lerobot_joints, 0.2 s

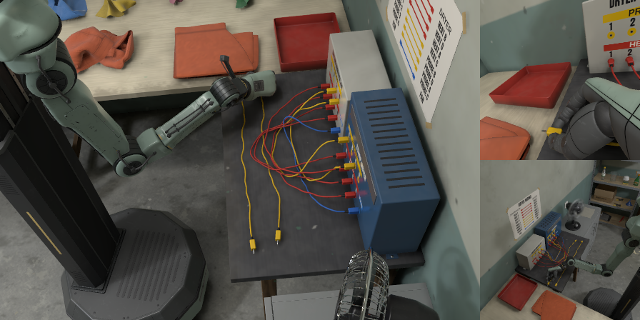R joints -36 7 106 24 -61 36, 482 454 15, -22 71 -66, 96 27 -3, 0, tips 22 42 148, 22 69 149, 8 52 81, -13 49 73. Torso joints 592. Base. Camera 713 -761 1222, -16 58 -80, 98 17 -7
{"j1.pos": -35.8, "j2.pos": 7.2, "j3.pos": 105.7, "j4.pos": 24.3, "j5.pos": -61.3, "j6.pos": 36.4, "grip.pos": 0, "thumb_x.pos": 21.7, "thumb_y.pos": 41.6, "thumb_z.pos": 147.7, "index_x.pos": 22.1, "index_y.pos": 69.3, "index_z.pos": 149.0, "middle_x.pos": 8.4, "middle_y.pos": 52.3, "middle_z.pos": 81.2, "ring_x.pos": -13.3, "ring_y.pos": 48.6, "ring_z.pos": 72.8, "t1.pos": 592.4, "forward.pos": 0.0, "left.pos": 0.0, "turn_left.pos": 0.0}

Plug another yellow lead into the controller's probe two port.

{"j1.pos": -35.9, "j2.pos": 7.2, "j3.pos": 105.4, "j4.pos": 24.1, "j5.pos": -61.0, "j6.pos": 36.3, "grip.pos": 0, "thumb_x.pos": 20.7, "thumb_y.pos": 56.6, "thumb_z.pos": 142.7, "index_x.pos": 24.0, "index_y.pos": 55.5, "index_z.pos": 143.9, "middle_x.pos": 8.4, "middle_y.pos": 52.3, "middle_z.pos": 77.2, "ring_x.pos": -13.3, "ring_y.pos": 49.6, "ring_z.pos": 69.8, "t1.pos": 592.2, "forward.pos": 0.0, "left.pos": 0.0, "turn_left.pos": 0.0}
